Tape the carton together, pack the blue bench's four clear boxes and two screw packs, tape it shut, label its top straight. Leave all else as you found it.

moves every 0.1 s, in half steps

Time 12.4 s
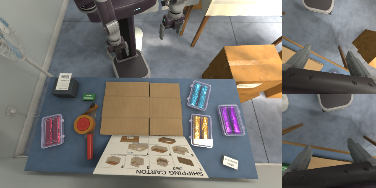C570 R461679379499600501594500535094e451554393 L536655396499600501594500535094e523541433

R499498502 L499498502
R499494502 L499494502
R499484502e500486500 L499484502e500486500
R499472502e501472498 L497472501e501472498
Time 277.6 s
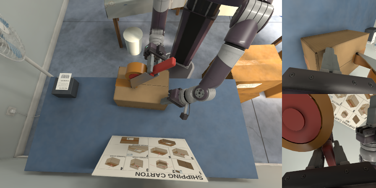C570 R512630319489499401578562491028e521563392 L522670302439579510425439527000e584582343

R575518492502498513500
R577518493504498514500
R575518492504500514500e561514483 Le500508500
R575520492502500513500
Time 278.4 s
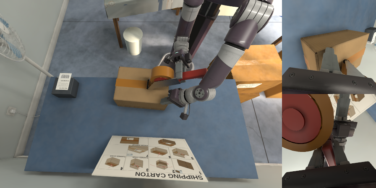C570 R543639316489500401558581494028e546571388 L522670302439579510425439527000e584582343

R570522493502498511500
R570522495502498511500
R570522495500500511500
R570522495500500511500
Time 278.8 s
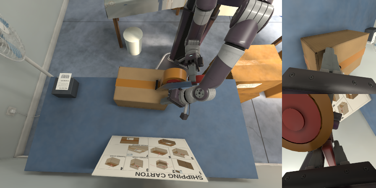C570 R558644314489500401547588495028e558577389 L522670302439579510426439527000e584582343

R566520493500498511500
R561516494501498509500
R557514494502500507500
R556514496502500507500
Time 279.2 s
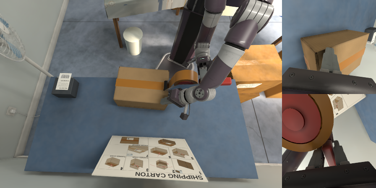C570 R571648313489500401538592496028e568582392 L522670302439579510426439527000e584582343

R552518497501500509500
R546522497502500513500
R529528497502500511500
R511530498501498509500
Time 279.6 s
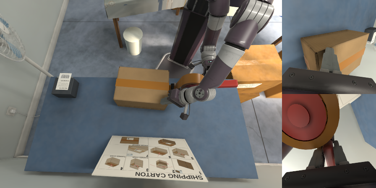C570 R580653312489500401531595497027e574589395 L522670302439579510426439527000e584582343

R493532502
R480528504
R478532503498500499500
R485538501499500497500
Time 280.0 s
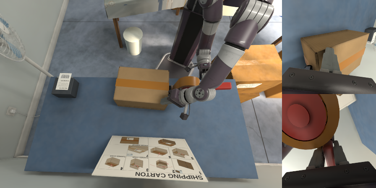C570 R577661312490500400532595497027e571597395 L522670302439579510426439527000e584582343

R493530502501500498500e497530503
Re501510498
hold
hold
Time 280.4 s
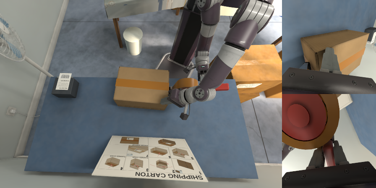C570 R576664313490500400533594497027e570601396 L522670302439579510426439527000e584582343

R493478502498500489500
R487458502497500473500
R487448502497500467500
R487448502495500466500
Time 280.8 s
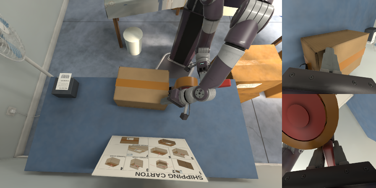C570 R574656313490501401551586495026e570593394 L522670302439579510426439527000e584582343

R485452499495500466500
R485458501497500467500
R485462501496500469500
R485464501494500468500
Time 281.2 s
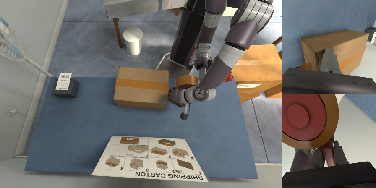C570 R571648313490501400572569493026e569583392 L522670302439579510426439527000e584582343

R487468500494500468500
R489476500496502469500
R493480502498500470500
R497484501497500471500
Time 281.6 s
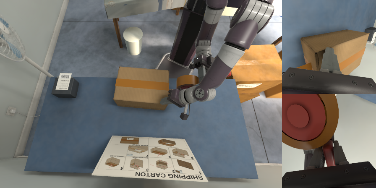C570 R570643313490501401587549492026e568578392 L522670302439579510426439527000e584582343

R509488499495500471500
R520492498495500471500
R515494499498500482500
hold
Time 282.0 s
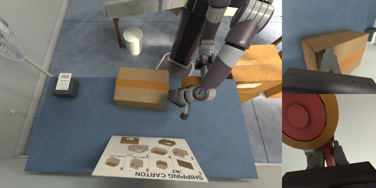C570 R573642313490500401594533490026e569577393 L522670302439579510426439527000e584582343

hold
hold
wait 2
R495500502
hold
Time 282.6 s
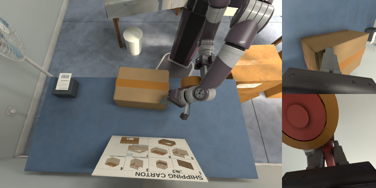C570 R572642313490500401594534490026e569577393 L522670302439579510426439527000e584582343

hold
hold
L497484501
L499458497494500498500
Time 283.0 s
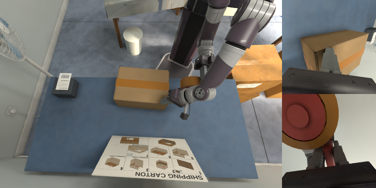C570 R572643313490500401594534490026e569577393 L522668302439579510425439527000e584580343

R499496502499500502500 L514432484488504498500
R502488507 L537418473484510497500
R508452507501500504500 L556410456476514496500
R509412505500500506500 L566408445470514496500
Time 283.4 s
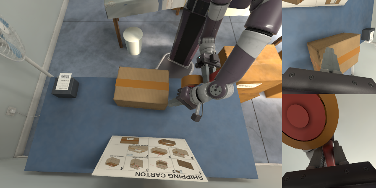C570 R573639313490501401593535491026e570573393 L528653295441581504426444538000e587563341

R496398505502500505500 L569412441468516495500
R473404510506500502500 L572416445468516495500
R442412520508500496500 L573424460471516492500
R417418531510500491500 L577432478476516490500
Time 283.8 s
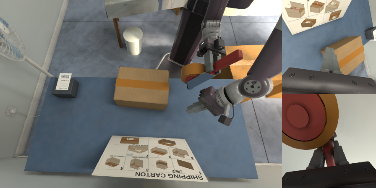C570 R566617316490507401594535493026e565551396 L546634282443582490430459559000e597548341

R412424539511502487500 L582442501482514490500
R414428546509502486500 L586448521488514487500
R418442552509502486500 L591456542492516487500
R418458558512504485500 L593462560495516485500
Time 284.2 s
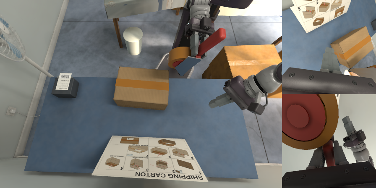C570 R548604326491516402597524495026e551531404 L565624287449585488434471570000e606533345

R418486571517504483500 L593468575496518486500
R420514584522504480500e443456525 L592470587499520485500e522464521
R426534597527506478500 L590466593496520486500e540436554
R437542595529508478500 L581466590494520487500e537438559
